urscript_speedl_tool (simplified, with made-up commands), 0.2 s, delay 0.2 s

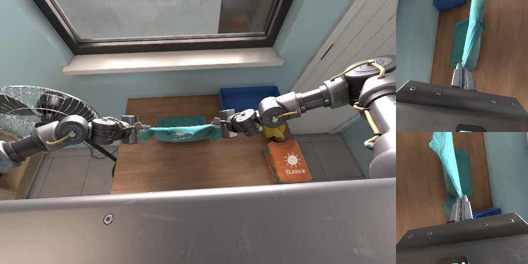R 75 626 380, -49 76 43, -13 -55 83, 2. L -227 625 359, 43 76 49, -2 55 -83, 3. Base. Camera 855, 0 88 48, 100 0 0

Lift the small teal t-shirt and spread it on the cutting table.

right: speedl(in_tool([-0.001, -0.126, 0.020, -0.04, -0.01, -0.03]), a=5)
right: rq_move(255)
left: speedl(in_tool([-0.001, 0.127, 0.020, 0.01, 0.00, 0.01]), a=5)
left: rq_move(245)
set_base([0.000, 0.000, 0.00])
